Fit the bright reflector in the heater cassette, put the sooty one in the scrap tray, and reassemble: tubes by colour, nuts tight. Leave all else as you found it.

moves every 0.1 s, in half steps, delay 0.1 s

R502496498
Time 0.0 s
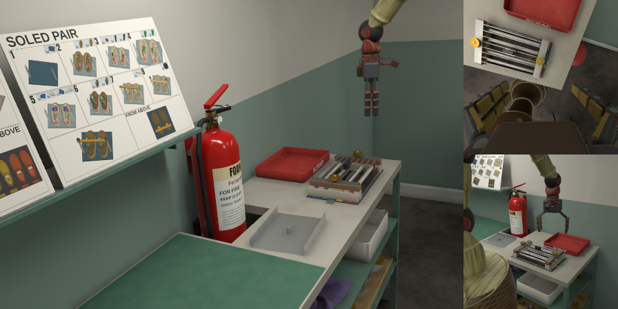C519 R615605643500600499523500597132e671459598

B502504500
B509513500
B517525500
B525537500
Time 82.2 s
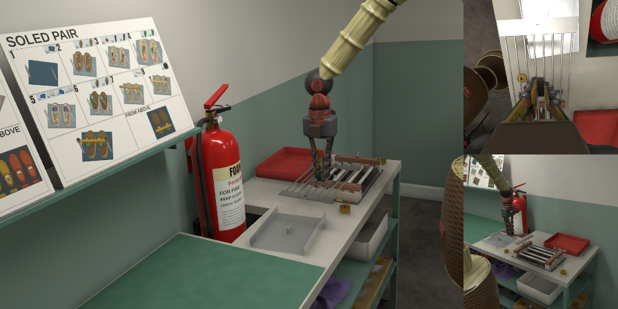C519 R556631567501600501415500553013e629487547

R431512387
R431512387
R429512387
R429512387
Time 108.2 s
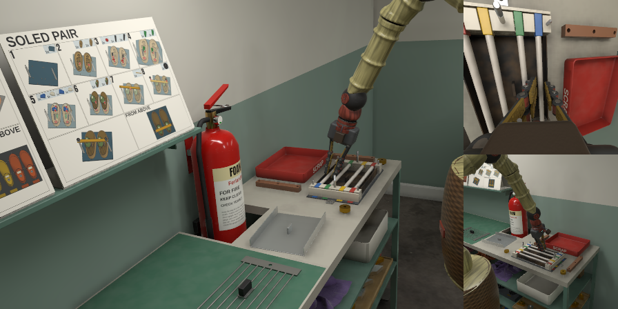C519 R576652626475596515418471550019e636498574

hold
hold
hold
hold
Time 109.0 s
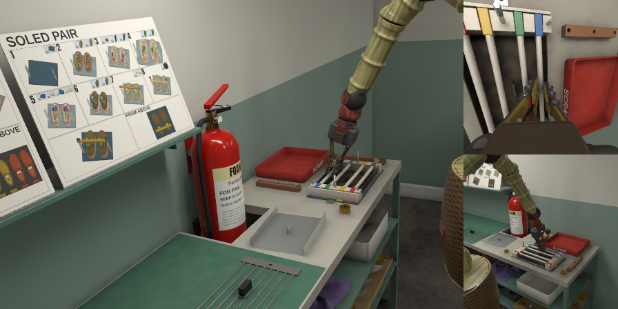C519 R576652626475596515418471550011e636499574

hold
R502476500
R502456500
R502442500
R501442494
R497436482
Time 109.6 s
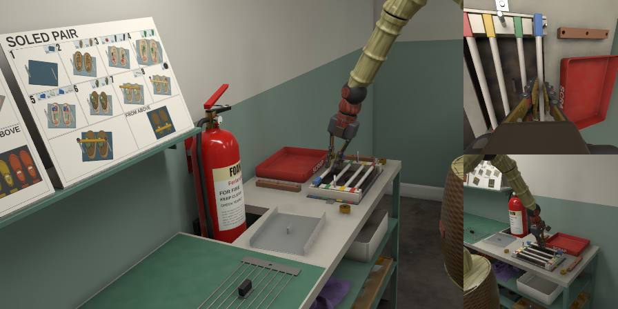C519 R576645626475596515418471550011e639494571

R493434463
R485446427
R481464398
R477482380498500498500
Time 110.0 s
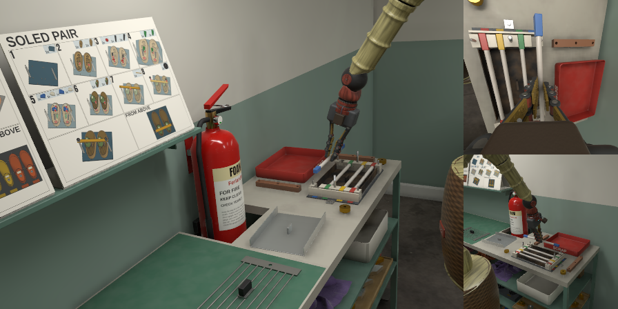C519 R575633618475596516418471550011e643487563

R474494376
R472504377
R474506376496500499500
R476506376
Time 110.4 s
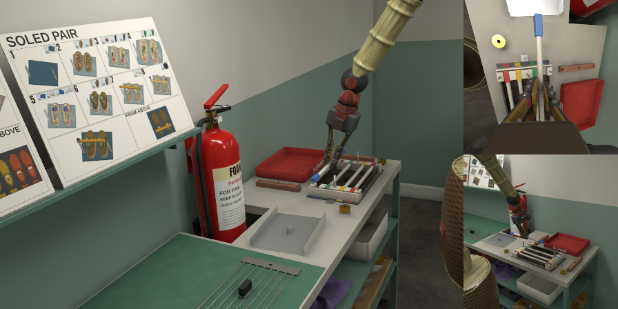C519 R569632594476596516418471550011e644483551

R476506376
R474506374496498499500
R474506374
R474510376
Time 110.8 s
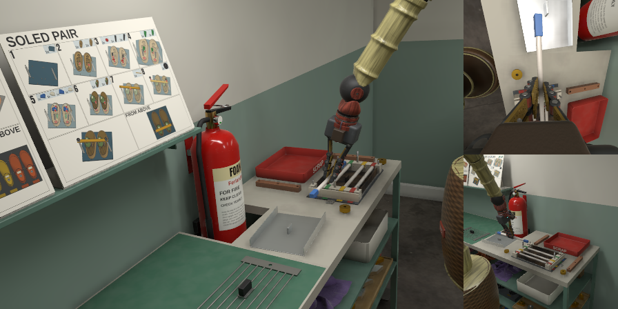C519 R564633569478596515418473550011e642484541

R476518378
R477524380496500499500
R477534384
R478552392
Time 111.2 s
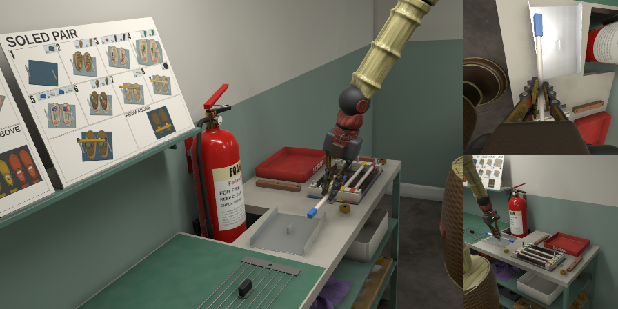C519 R559637544479597515418474550011e638487532

R483568408
R489572437496498501500
R495568466
R499552490496500501500
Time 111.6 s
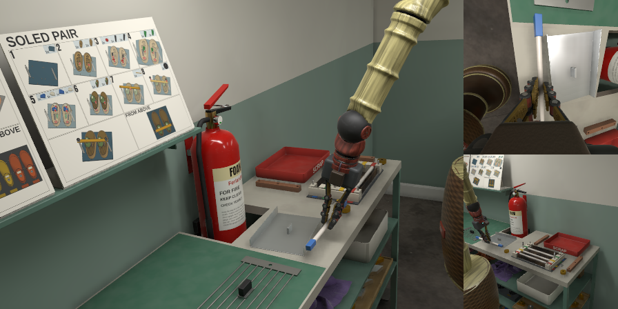C519 R554649525479597514417475550011e628496524

R502534500
R502514502
hold
hold
